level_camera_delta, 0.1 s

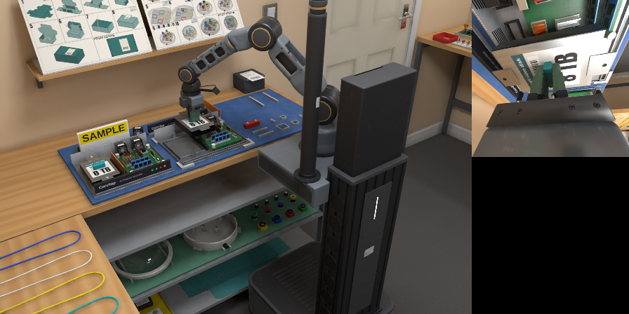R -187 835 1676, 0 100 0, 54 0 -84, 12. Base. Camera 1810, -1 52 85, 100 2 0

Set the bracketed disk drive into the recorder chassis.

R474502457500500500488 B500500500
